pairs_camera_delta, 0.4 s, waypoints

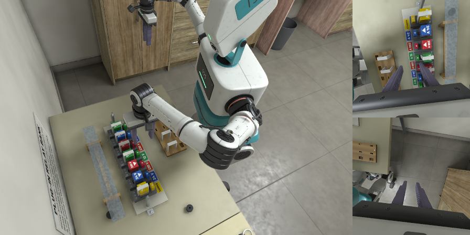R -155 -409 1244, -10 60 79, -45 -74 50, 31. L -135 83 950, -10 60 79, -88 31 -35, 58. Base. Camera 952, 10 -60 -80

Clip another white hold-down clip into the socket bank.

R: position x=+0 y=+0 z=+0 | L: position x=+87 y=-37 z=+71 rotation rx=+0.0 ry=+0.8 rz=+0.0 | base forward=+0 left=+0 turn_left=+0.0
